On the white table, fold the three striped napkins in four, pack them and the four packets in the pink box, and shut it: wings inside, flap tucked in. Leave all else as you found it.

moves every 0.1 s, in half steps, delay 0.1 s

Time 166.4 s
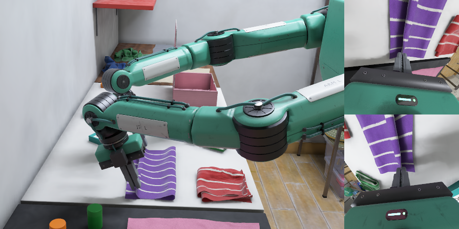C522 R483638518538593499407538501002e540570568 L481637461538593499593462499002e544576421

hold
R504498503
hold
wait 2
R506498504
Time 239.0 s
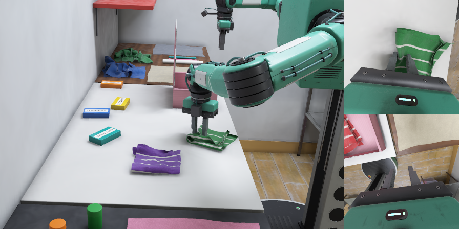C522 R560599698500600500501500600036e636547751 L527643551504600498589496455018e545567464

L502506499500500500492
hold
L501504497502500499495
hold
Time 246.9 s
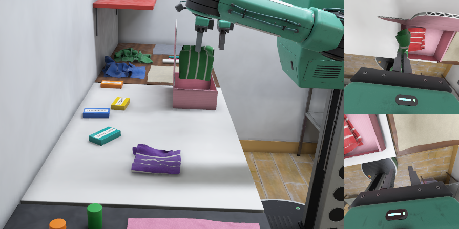C522 R560599698500600500501500600036e636547751 L526584620493600500505501600004e524526526

L500500555
L500502555
L499504556
L499504558e509502560
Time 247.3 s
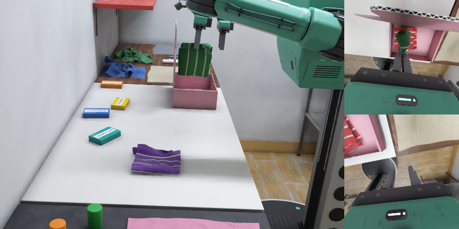C522 R560599698500600500501500600036e636547751 L526584633493600500505501600004e524527539

L500506555
L500506555
L500508555
L502512555
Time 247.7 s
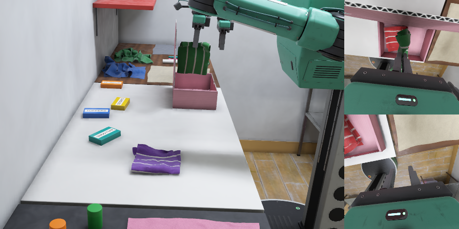C522 R560599698500600500501500600036e636547751 L525586646493600500505501600004e526528551

L502520550
L500526547
L500534542
L501542535e513522540
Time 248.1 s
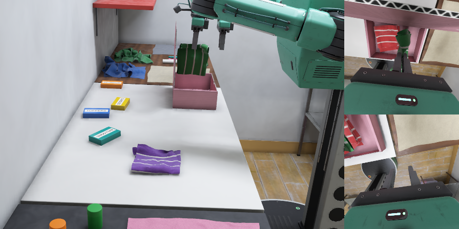C522 R560599698500600500501500600036e636547751 L525591657493600500505501600004e529532563

L503548525
L503552514
L502554499
L502554486
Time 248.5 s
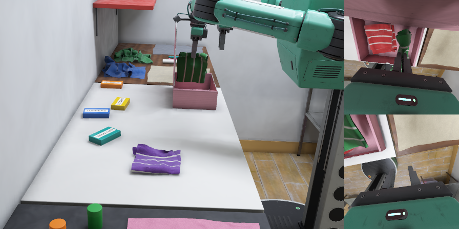C522 R560599698500600500501500600036e636547751 L525604662493600500505501600004e531539569

L503550474
L503544465
L501536457e486512467
L502530450e485504460
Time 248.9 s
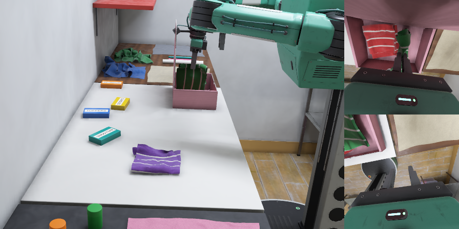C522 R560599698500600500501500600036e636547751 L525613657493600500505500600004e529543565

L503528447
L503530447
L502530450502500499500
L501532453506500499500
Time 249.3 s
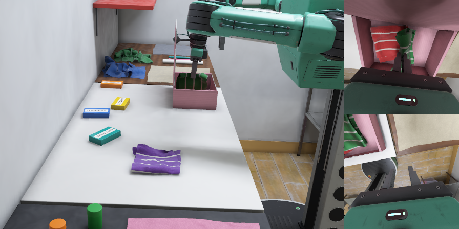C522 R560599698500600500501500600036e636547751 L525620646492600500505500600004e525545556

L502534454509500500500
L502538459511500499500
L502534468509500500500
L501530475506500499500e496514473
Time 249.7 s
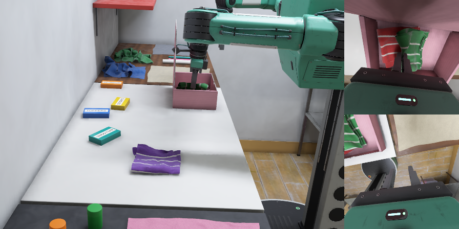C522 R560599698500600500501500600036e636547751 L525629636493599508505493600004e522551542

L503524483504500500500
L502518490
L503508492
hold
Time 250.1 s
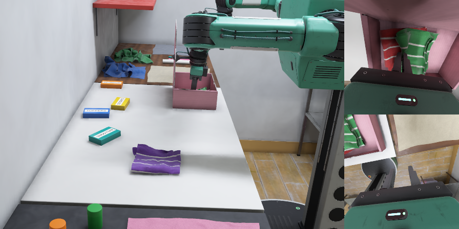C522 R560599698500600500501500600036e636547751 L525633634493599510505491599004e522552540

L502498499
L502498499502500499500
hold
hold
hold
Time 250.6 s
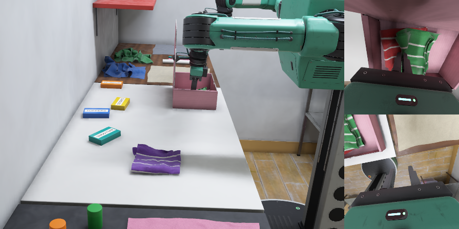C522 R560599698500600500501500600036e636547751 L525633634493599510505490599004e522552539

hold
L502504495
L503512492
L502514490
L503512492
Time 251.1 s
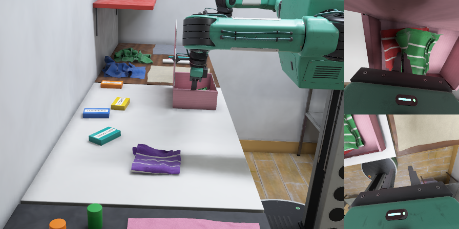C522 R560599698500600500501500600036e636547751 L525634633493599510505490599004e522553539

L502506495
hold
L501498497
hold
L501498497501500502524
